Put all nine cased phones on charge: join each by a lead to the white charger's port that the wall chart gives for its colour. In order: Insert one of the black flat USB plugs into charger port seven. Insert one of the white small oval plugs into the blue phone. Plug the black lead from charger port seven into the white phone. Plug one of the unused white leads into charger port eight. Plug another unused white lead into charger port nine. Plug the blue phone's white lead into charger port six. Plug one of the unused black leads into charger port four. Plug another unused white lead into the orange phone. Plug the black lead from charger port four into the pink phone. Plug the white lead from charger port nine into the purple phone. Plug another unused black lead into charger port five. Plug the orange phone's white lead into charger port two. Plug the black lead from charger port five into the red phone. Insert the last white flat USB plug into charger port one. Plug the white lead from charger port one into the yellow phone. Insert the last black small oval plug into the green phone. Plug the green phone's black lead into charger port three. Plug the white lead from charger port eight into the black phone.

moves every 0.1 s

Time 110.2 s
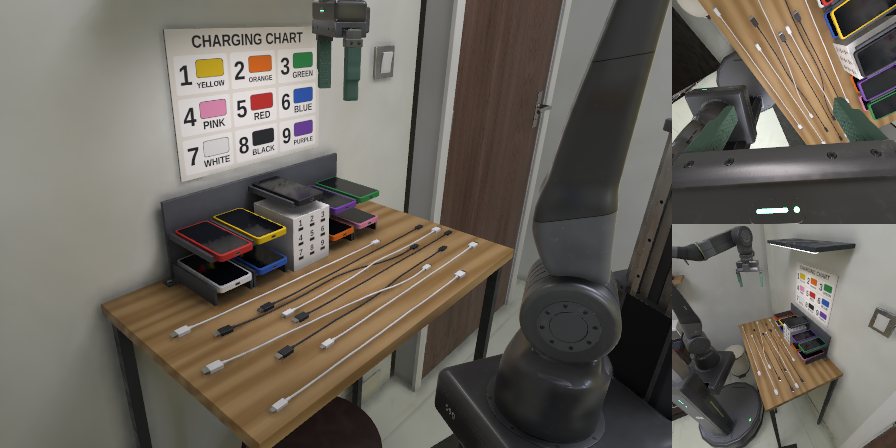C525 R500533447500600500467500594110e575484394

R500500499500500500483
R500502503501504502500
R500506511502510505469
R501509515503515507500
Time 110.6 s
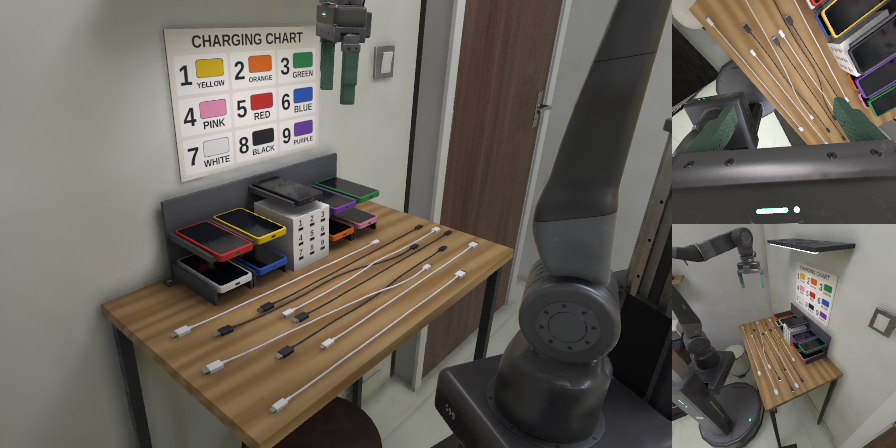C525 R499535451495600502476497597104e576484394

R501509516503516507460
R502509516503515507473
R502509516503515507483
R502508516502516508500
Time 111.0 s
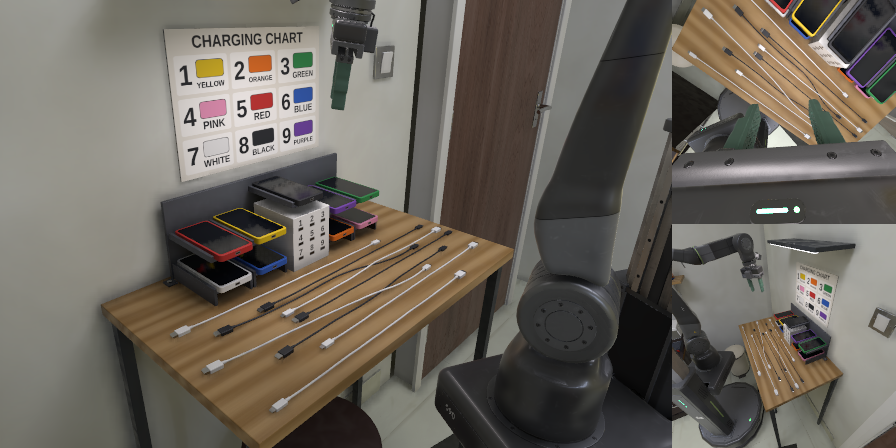C525 R500539458486599508500492600055e578484393

R502507516502516508491
R503506516503515508500
R504506516503515508493
R505506516502515508500
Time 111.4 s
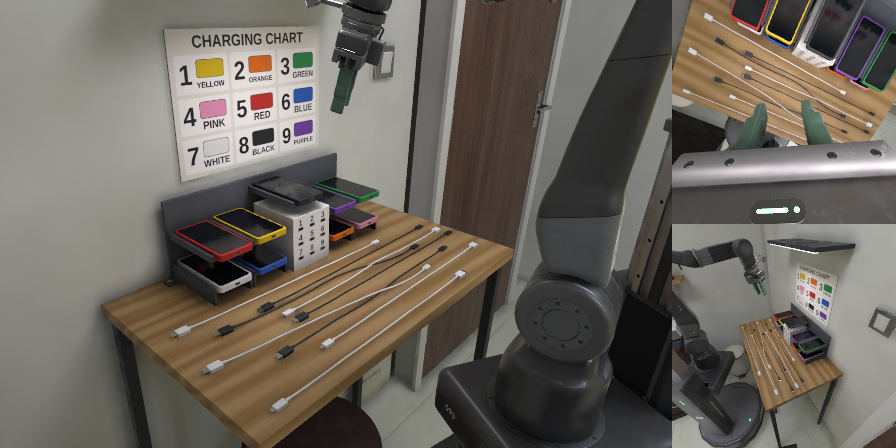C525 R501542465477596515525491596039e580484391

R505506516502515508495
R506506516502515508500
R507505516502515508500
R507505515502515509500
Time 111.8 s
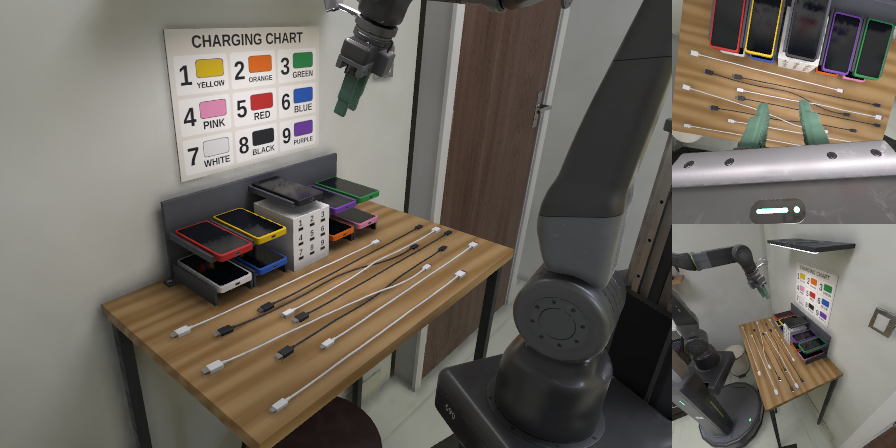C525 R504545473469592524547493588034e582484390

R507505515501515509496
R508504515501515509500
R508503515502514509500
R507502510502510507500
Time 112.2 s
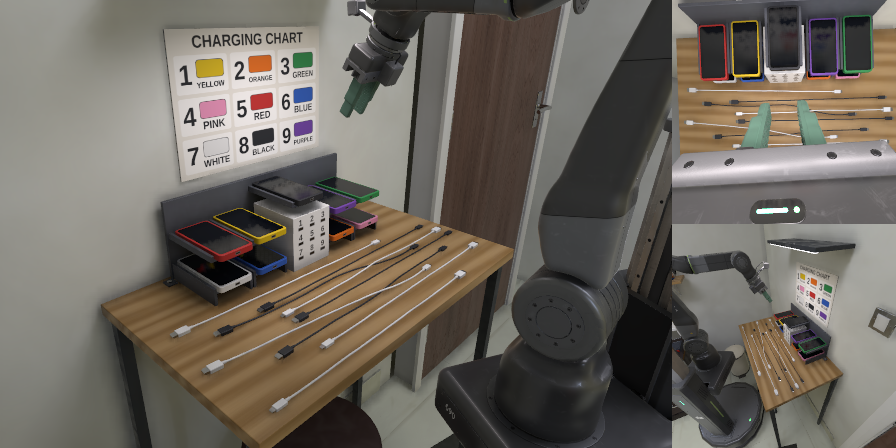C525 R507547480463587532565499576030e584484388

R503501504501505503500
R501500500
hold
hold
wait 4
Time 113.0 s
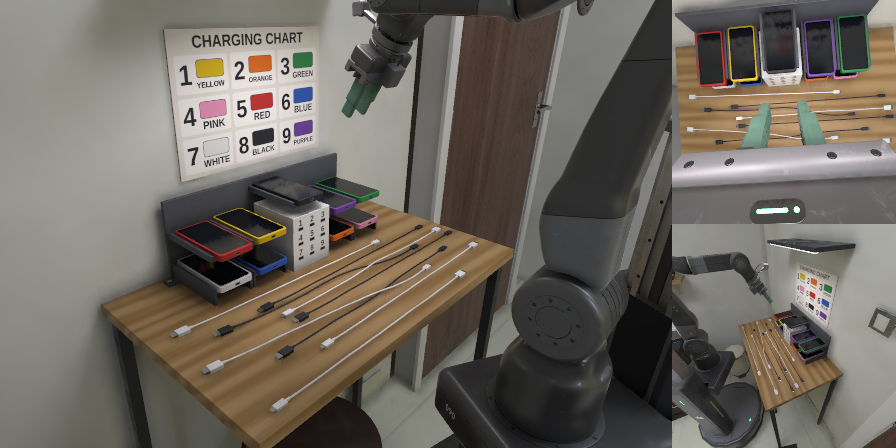C525 R508547480463586534567500574030e585484387

R499500498
R499503498e500503500
R500508499e500509500
R500514500e499515500
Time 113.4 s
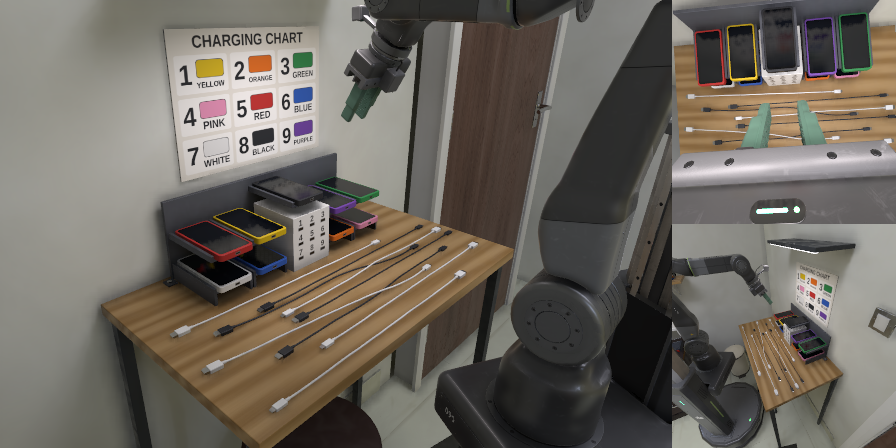C525 R508550480463586534567500574030e585486387

R500519499e499519501
R500523499e499520501
R500524499e499520501
R500522499e499520501
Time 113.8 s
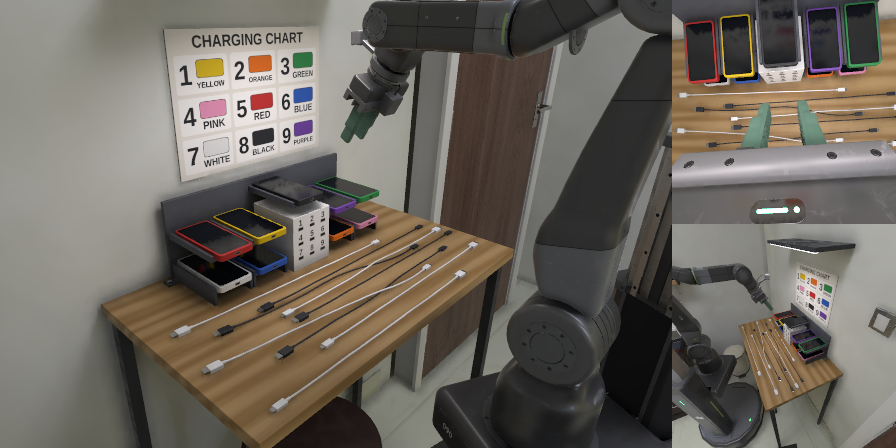C525 R508560480463586534567500574030e585494387

R500520499e500520500
R500520499e500520500
R500519499e500520500
R500519499e500520500
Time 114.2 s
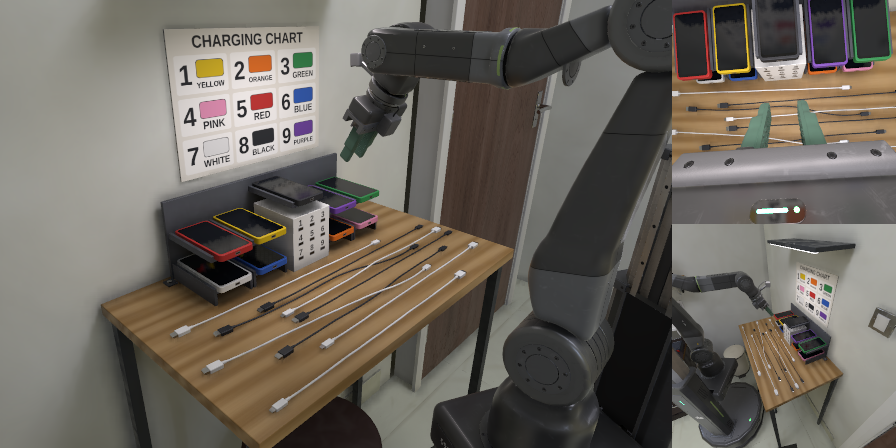C525 R508569480463586534567500574030e585503387

R500518499e500520500
R500519499e500520500
R500520499e500520500
R500520499e499520500
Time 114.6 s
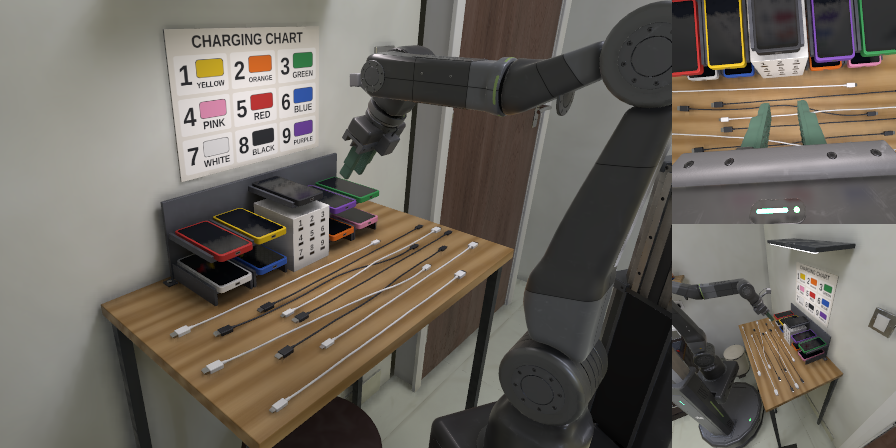C525 R508578480463586534567500574030e585512387

R500519499e499520500
R500519499e500520500
R500519500e500520500
R500519500e500520500
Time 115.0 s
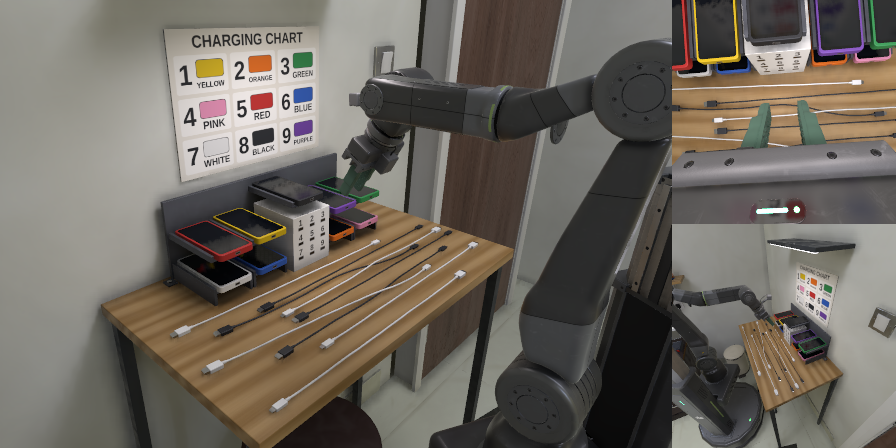C525 R508586480463586534567500574030e585520387

R500520499e500520500
R500518499e500520500
R500513499e500520500
R500507499e500514500
